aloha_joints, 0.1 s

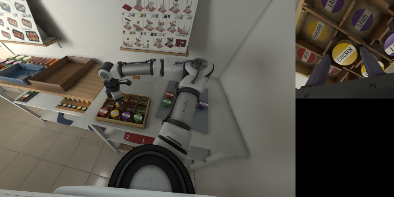R joints 31 107 -91 118 104 -81 138, 615 206 58, 0 0 -100, -79 -61 0, 58. Torso joints 606. Base. Camera 248 5 534, 65 4 -76, 6 -100 0
[0.539, 1.862, -1.594, 2.059, 1.820, -1.418, 2.413, 0.53, 0.606, 0.000, 0.000, 0.000]

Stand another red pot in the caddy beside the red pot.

[0.613, 1.884, -1.528, 2.078, 1.867, -1.458, 2.371, 0.53, 0.606, 0.000, 0.000, 0.000]
